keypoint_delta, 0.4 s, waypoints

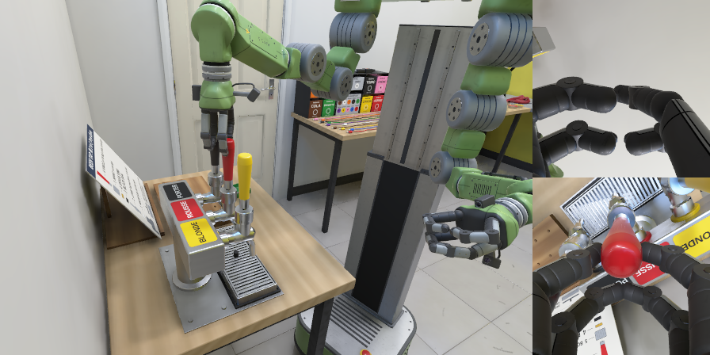R -98 249 648, 0 100 0, -8 0 -100, 23, tips 19 -19 146, 18 20 146, -18 6 142, -18 -3 141. L 297 312 393, -91 16 -39, 32 -35 -88, 0, tips 0 0 147, 18 -11 108, -18 -11 108, -18 11 108. Base. Camera 605, 2 45 89, 100 -4 0

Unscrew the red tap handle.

R507500484475500474528499524t500538477i500449465m500466474r500533473 L501500500499500500499500500t501499500i500499501m500499500r500500501 B500500500
